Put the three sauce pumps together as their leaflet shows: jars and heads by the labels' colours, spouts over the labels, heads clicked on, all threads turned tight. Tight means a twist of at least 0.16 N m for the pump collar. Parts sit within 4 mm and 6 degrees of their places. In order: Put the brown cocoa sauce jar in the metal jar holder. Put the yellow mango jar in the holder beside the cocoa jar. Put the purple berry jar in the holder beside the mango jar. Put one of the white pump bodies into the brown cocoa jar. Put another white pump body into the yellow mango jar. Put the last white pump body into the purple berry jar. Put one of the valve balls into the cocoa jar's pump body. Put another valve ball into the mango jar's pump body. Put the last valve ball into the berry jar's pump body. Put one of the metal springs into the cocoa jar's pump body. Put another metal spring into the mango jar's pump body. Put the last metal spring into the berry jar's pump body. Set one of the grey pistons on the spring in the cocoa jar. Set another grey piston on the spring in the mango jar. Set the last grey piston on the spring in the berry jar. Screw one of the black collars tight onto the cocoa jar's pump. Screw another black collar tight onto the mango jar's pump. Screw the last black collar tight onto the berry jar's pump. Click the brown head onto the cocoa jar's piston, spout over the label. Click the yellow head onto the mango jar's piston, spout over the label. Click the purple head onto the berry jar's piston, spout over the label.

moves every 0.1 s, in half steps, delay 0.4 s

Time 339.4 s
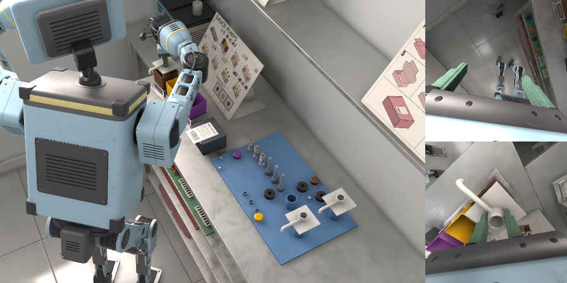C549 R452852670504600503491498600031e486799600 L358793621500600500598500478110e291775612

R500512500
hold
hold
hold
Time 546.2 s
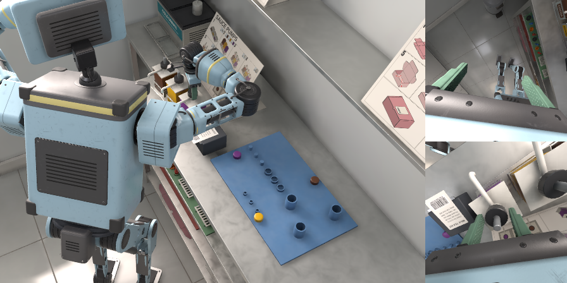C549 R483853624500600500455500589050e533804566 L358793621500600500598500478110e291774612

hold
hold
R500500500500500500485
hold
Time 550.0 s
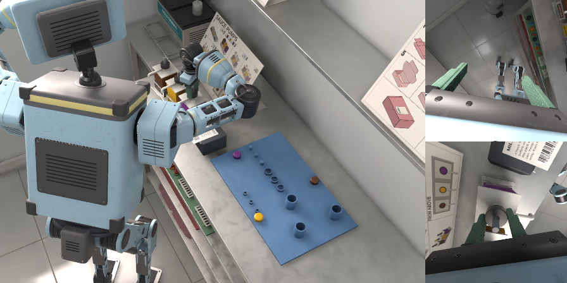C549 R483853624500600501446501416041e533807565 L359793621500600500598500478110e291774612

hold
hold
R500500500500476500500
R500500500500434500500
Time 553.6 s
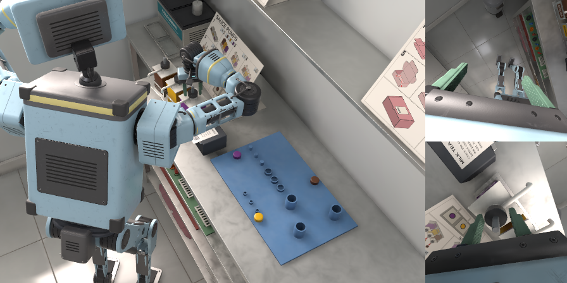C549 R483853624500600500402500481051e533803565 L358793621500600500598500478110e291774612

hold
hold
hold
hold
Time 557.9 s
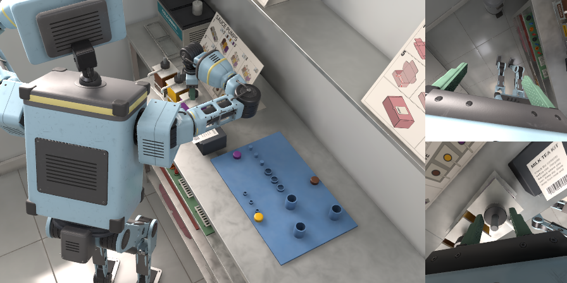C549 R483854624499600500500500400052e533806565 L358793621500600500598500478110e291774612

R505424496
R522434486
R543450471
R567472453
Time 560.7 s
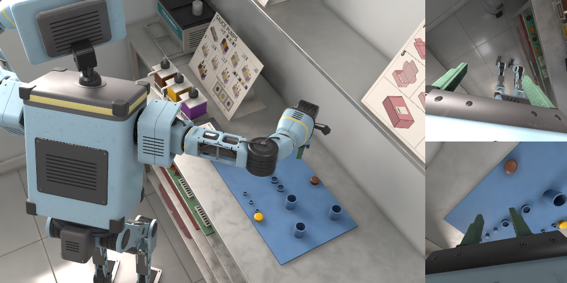C549 R588861550499600500500500400052e541794491 L358793621500600500598500478110e291774612

R524550485
R508528496
R500510500
hold
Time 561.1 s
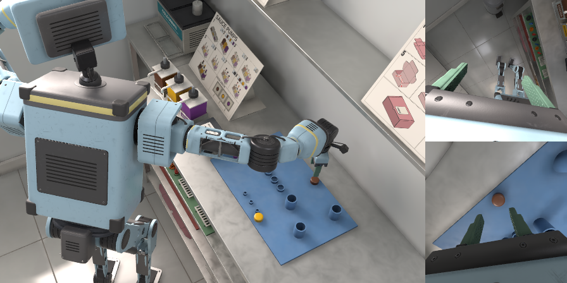C549 R603873539500600500501500400052e543796496 L358793621500600500598500478110e291774612

R500500500
R502502501
R500522500499500502500
R498540499
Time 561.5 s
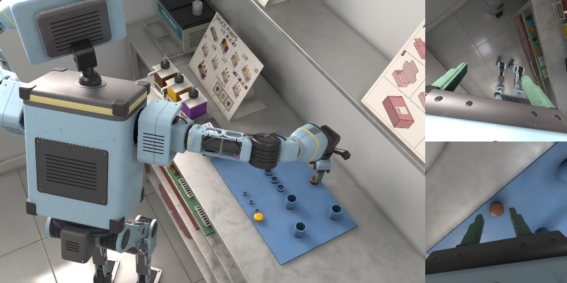C549 R605879538500600500501500400052e544797500 L358793621500600500598500478110e291774612

R500544500500498500500
R501536498
R500520500
hold
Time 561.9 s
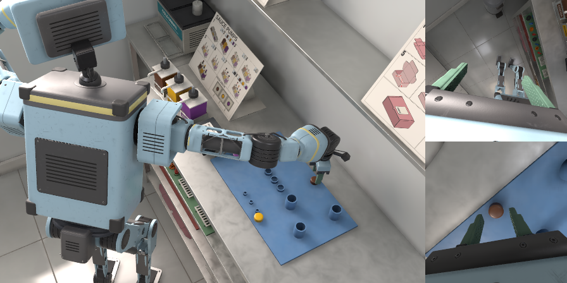C549 R605882538500600500501500400052e544798501 L358793621500600500598500478110e291774612

hold
R500500500500500500460
R500500500500500500460
R500500500500500500460
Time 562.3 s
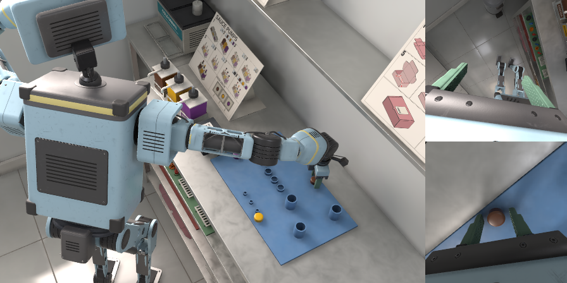C549 R605888538500600500502500400052e545800505 L358793621500600500598500478110e291774612

R500500500500500500466
hold
hold
R495472504
R489442509
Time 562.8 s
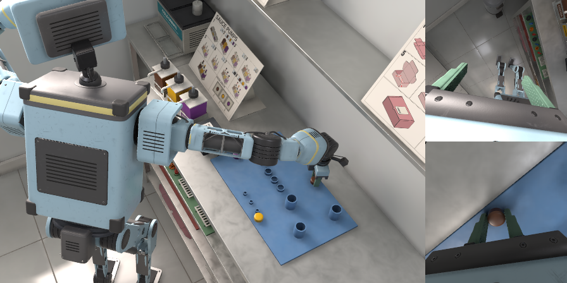C549 R605888538500600500502500400033e545800505 L358793621500600500598500478110e291774612

R473426523e491482456
R452428543e489490459
R436438556
R428450565
R421460568
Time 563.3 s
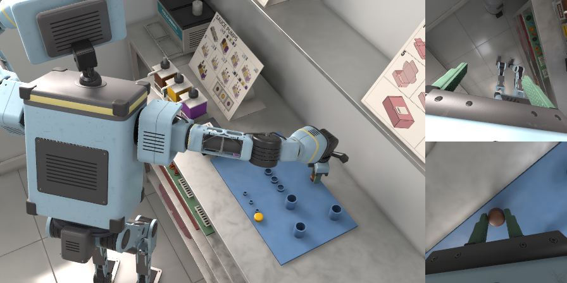C549 R604882539500600500502500400033e544798501 L359793621500600500598500478110e291774612

R419468571
R418472573
R418476573502500501500
R416478572
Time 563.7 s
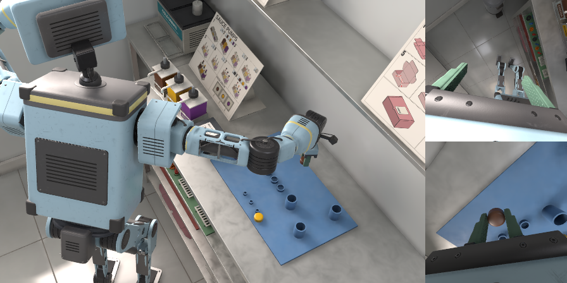C549 R591868550500600500502500400033e542795494 L358793621500600500598500478110e291774612

R416478572
R417476575
R418476573
R416476572
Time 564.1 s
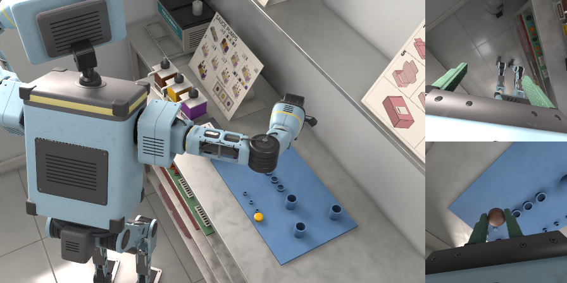C549 R573862565500600500502500400033e543795496 L358793621500600500598500478110e291774612

R416478572
R418478573500502500500
R418476573e505506575
R416476572
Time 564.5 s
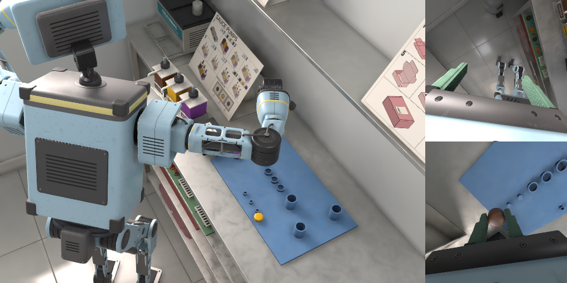C549 R555856581500600500502500400033e545797505 L358793621500600500598500478110e291774612

R416476572
R418478570
R419476571
R418476573
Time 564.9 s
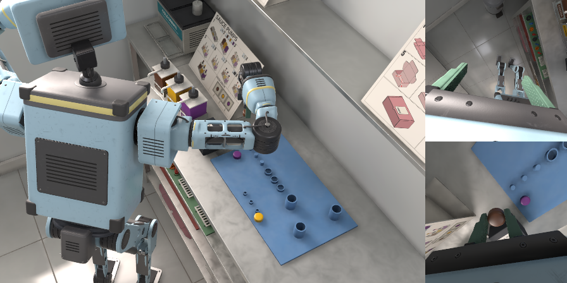C549 R537851596500600499501499400033e546799521 L358793621500600500598500478110e291774612

R416478572e470492595
R416478572
R418476570
R419476571
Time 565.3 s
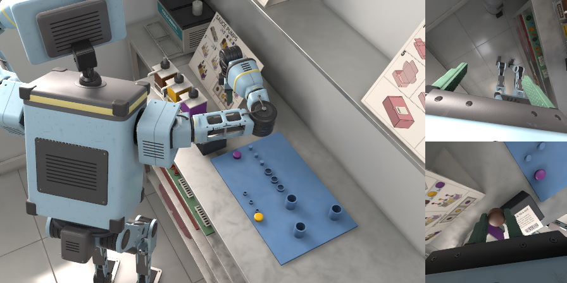C549 R518846612500600499501499400033e544800541 L358793621500600500598500478110e291774612

R418476573503500499500
R416478572
R416478572
R418476573
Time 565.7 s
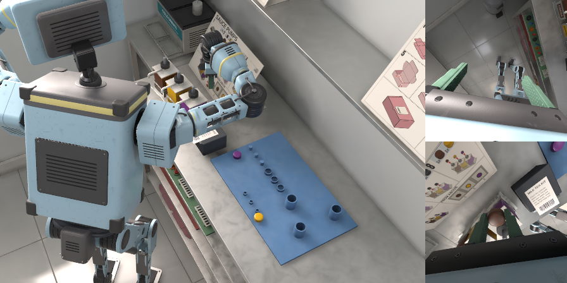C549 R500841627500600499501499400033e536799561 L358793621500600500598500478110e291774612

R419476571
R419480571
R418484573
R420494570
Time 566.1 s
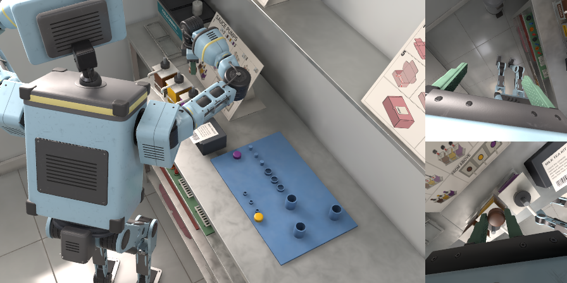C549 R481836643500600499501499400033e521797580 L358793621500600500598500478110e291774612

R427506562
R450522543
R473530526
R492522512
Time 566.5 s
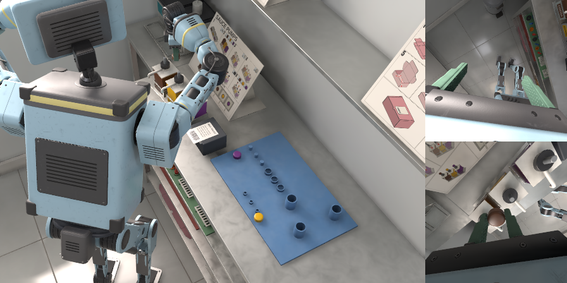C549 R461831661500600499501499400033e495792597 L358793621500600500598500478110e291774612

hold
hold
hold
R503512502
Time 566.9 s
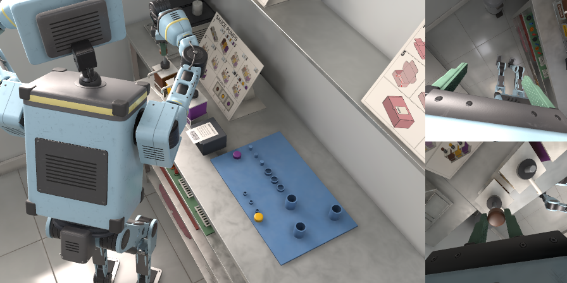C549 R451835668500600499501499400033e485793601 L358793621500600500598500478110e291774612

R506524502
R504530501
R502526501
R500524500
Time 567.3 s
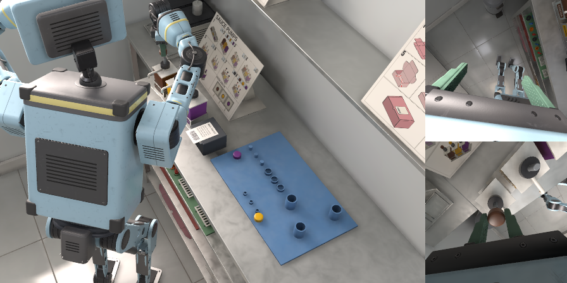C549 R451836669500600500501500400033e484793601 L358793621500600500598500478110e291774612

R500524500
R501528498
R501532498
R500530500
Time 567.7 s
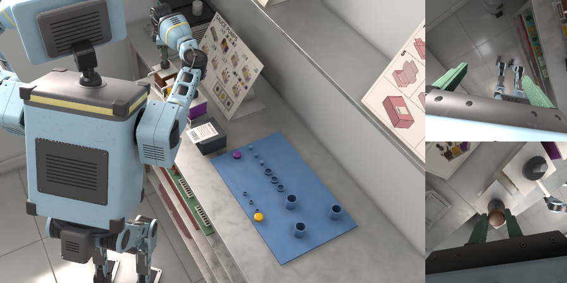C549 R452842669500600500501500400033e485796601 L358793621500600500598500478110e291775612

hold
hold
R501510498
R501502498497500501511
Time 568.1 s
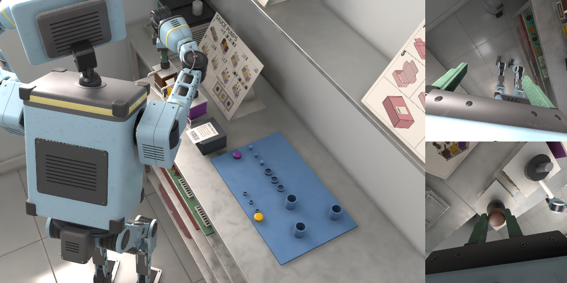C549 R452844669500600501501501400033e486798601 L358793620500600500598500478110e291774612

R500500500
hold
hold
R500498500
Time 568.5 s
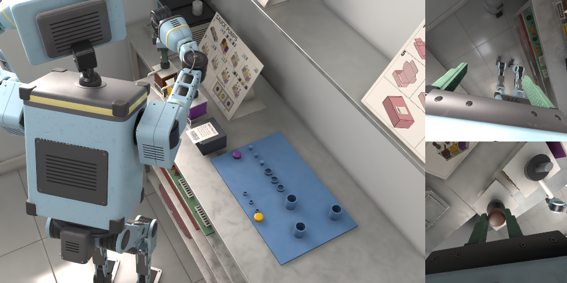C549 R452845669500600500501500400036e486798601 L358794621500600500598500478110e291775612

hold
hold
hold
R500472500
